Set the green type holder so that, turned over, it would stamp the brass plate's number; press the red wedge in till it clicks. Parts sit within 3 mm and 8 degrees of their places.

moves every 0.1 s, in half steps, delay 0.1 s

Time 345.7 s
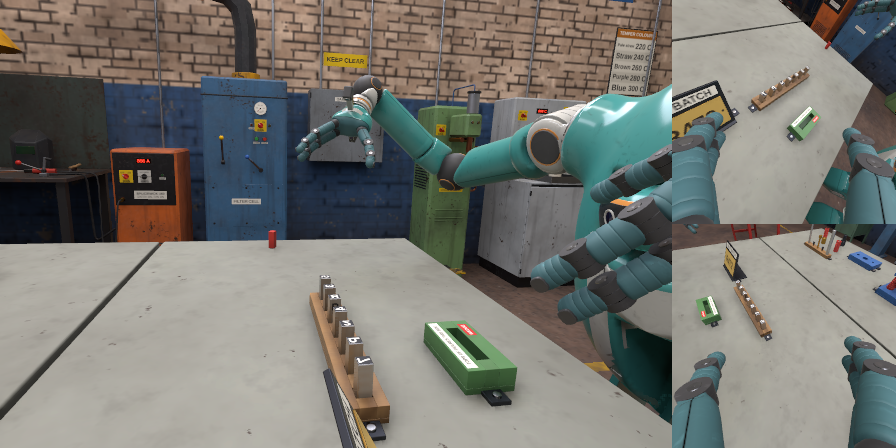C511 R498505458469563429406490532126t500425646i512574647m488574647e575515506 L542512319455564562560470574126t500575645i512426647m488426647e616519244

hold
B498498500
B493492500
B486484500
B479477500
B474472500
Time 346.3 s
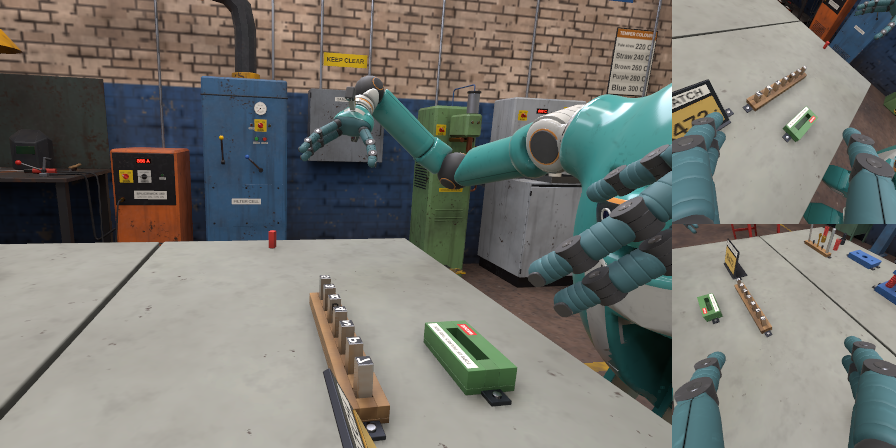C511 R500505463469563429406491532126t500425646i512574647m488574647e576515510 L544512324455563563560470574126t500575645i512426647m488426647e617519248

B472469500
B472469500
B474472500
B478476500
B484481500
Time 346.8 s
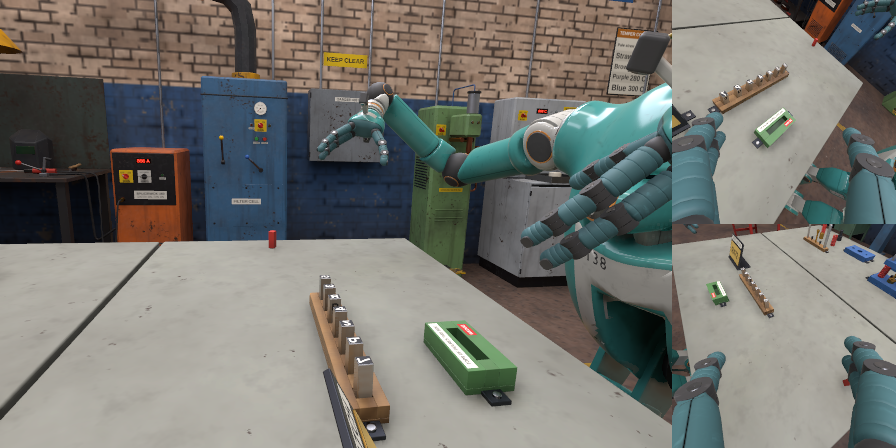C511 R509505486469563428406490532126t500425646i512574647m488574647e586515534 L554512347454564562560470574126t500575645i512426647m488426647e627519272

B490489500
hold
hold
hold
hold
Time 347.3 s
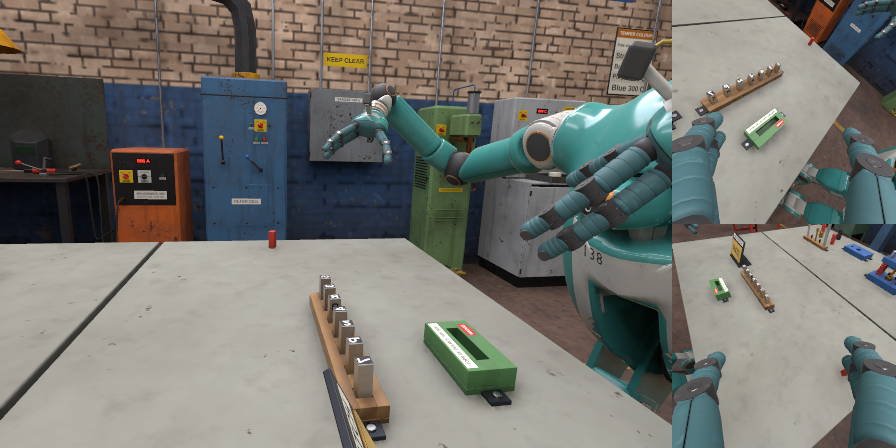C511 R511505489469563429406490532126t500425646i512574647m488574647e587515537 L555512349454564562560470574126t500575645i512426647m488426647e628519275

hold
hold
hold
Rt500501500i500499500m500499500 L497502500t500498500i500502500m500502500
Rt500510500i500490500m500490500 L494502502500498500500t500490500i500510500m500510500
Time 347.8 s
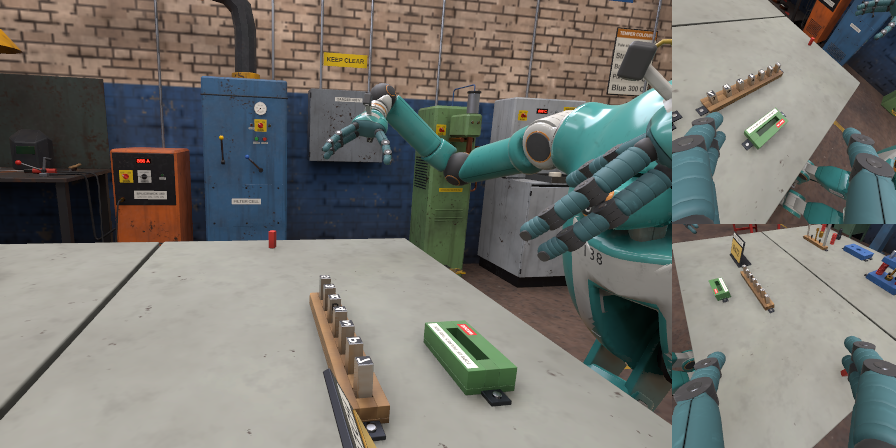C511 R511505489469563429406490532126t500425646i512573647m488573647e587515537 L555512350455564562560470574126t500575646i512426647m488426647e628519275

Rt500512500i500488500m500488500 L491504504498494501500t500488500i500512500m500512500
Rt500511499i500489499m500489499 L489506505497492502500t500489500i500511500m500511500
Rt500508499i500490499m500490499 L482510506496492501500t500492500i500511500m500511500
Rt500506500i500489500m500489500 L476512508496490501500t500494500i500511500m500511500
Rt500506500i500488500m500488500 L473514510496486501500t500495500i500511500m500511500
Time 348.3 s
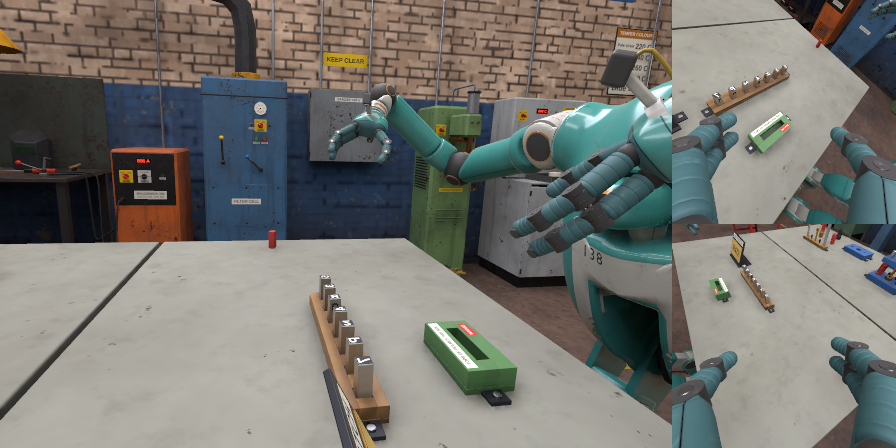C511 R511505489469563429406490532101t500440645i512557646m488557646e587515537 L551514351450565558555472578100t500560646i512443647m488443647e626519276

Rt500506500i500488500m500488500 L471514511495484504500t500494500i500511500m500511500
Rt500507500i500488500m500488500 L471514511495484504500t500493500i500511500m500511500
Rt500508500i500488500m500488500 L470516509495484504500t500492500i500511500m500511500
Rt500509500i500488500m500488500 L470516509494484502500t500492500i500511500m500511500
Rt500509500i500488500m500488500 L469516512496484501500t500491500i500512500m500512500
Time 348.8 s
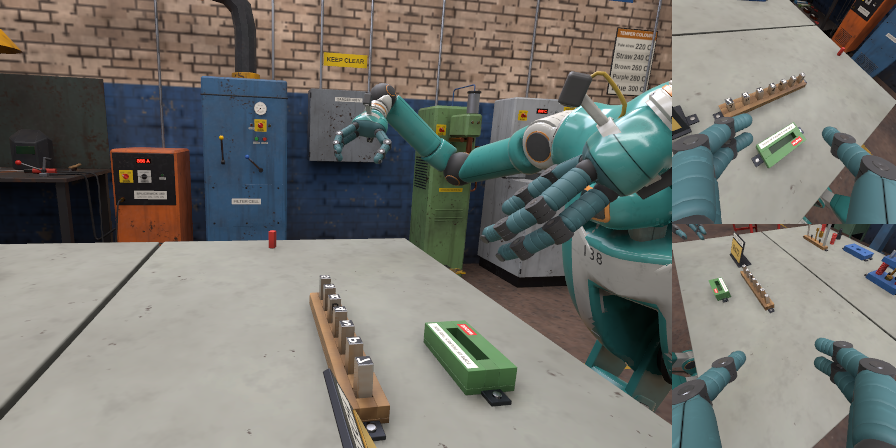C511 R511505489469563429406490532073t500450646i512540647m488540647e587515537 L543518353441566547544477587074t500550646i512459647m488459647e620519278

Rt500509500i500494500m500494500 L468516511496484501500t500491500i500512500m500512500
Rt500509500i500495500m500495500 L470516509495484504500t500491500i500512500m500512500
Rt500511500i500496500m500496500 L470516509495484504500t500490500i500513500m500513500
Rt500511500 L469516512494486502500t500489500i500506500m500506500
Rt500509499i500492499m500492499 L468516511494486502500t500488500i500506500m500506500
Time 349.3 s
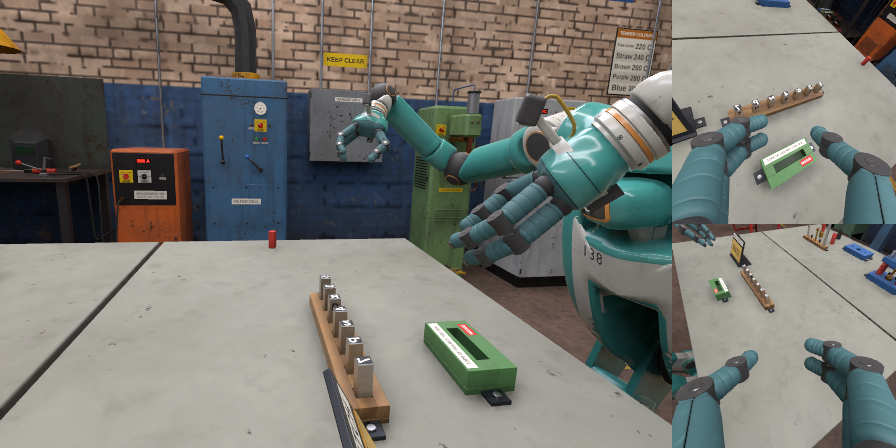C511 R511505489469563429406490532046t500466646i512529647m488529647e587515537 L533523356433567533530483594041t500535646i512477647m488477647e610521284

Rt500503500i500499500m500499500 L470516509494484502500t500487500
Rt500507498i500495499m500495499 L471516511494484502500t500496499i500505499m500505499
Rt500501500i500502500m500502500 L469514512495484504500t500485495i500513496m500513496
L469516512497484502500t500496499i500502499m500502499
L470516509496484501500t500488497i500507498m500507498
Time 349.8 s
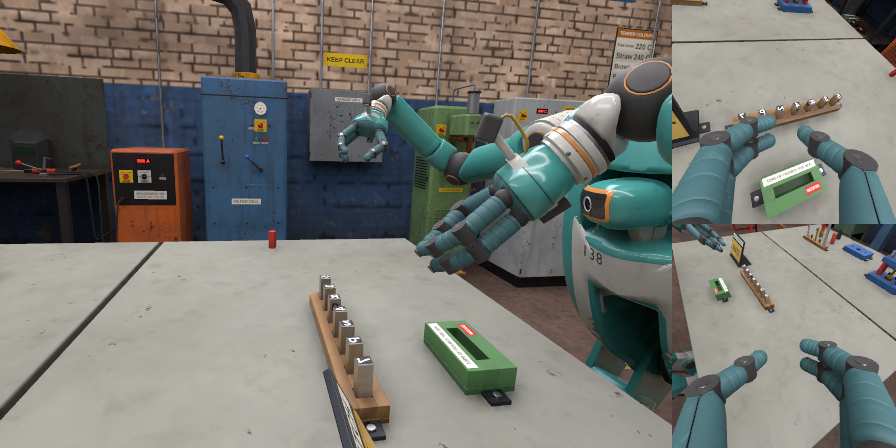C511 R511505489469563429406490532038t500472645i512526646m488526646e587515537 L524527359428566520516488598014t500518643i512487645m488487645e602522291

L470516509494484502500t500502502i500494502m500494502
L468516511494484502500
L469516512494486502500
L471518511494486502500
L469518512495484504500
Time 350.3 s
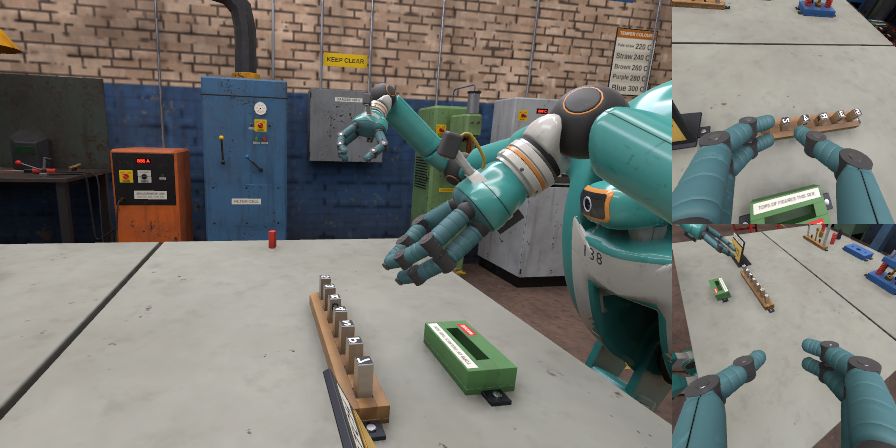C511 R511505489469563429406490532039t500471645i512527646m488527646e587515537 L517531361425566507503493600021t500520645i512482647m488482647e595523297

L468518511495484504500e475512538
L468520511494484502500
L471524511494486502500
L473526510497486502500e482496526
L475532510497488502500e483486517
